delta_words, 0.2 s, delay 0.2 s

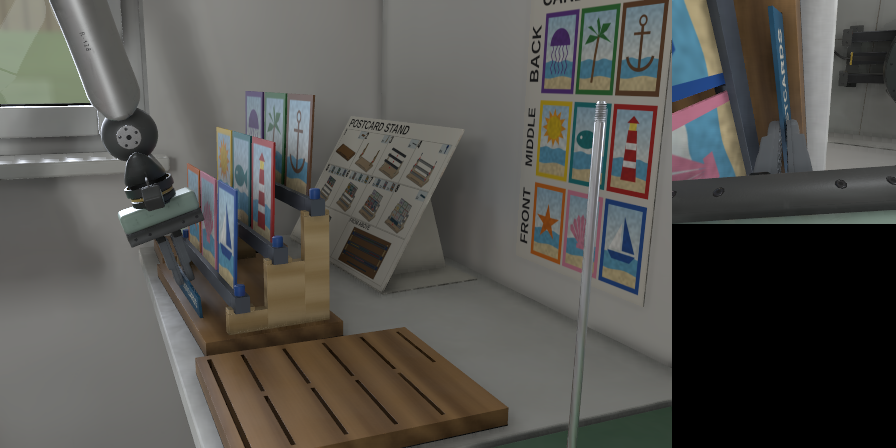R -233 291 950, 26 96 11, -88 28 -38, 5. Base. Camera 348, 0 22 98, 100 0 0

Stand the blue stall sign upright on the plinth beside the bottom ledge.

R right 2 down 5 away 1 tipaway 0 open 1 B500500500
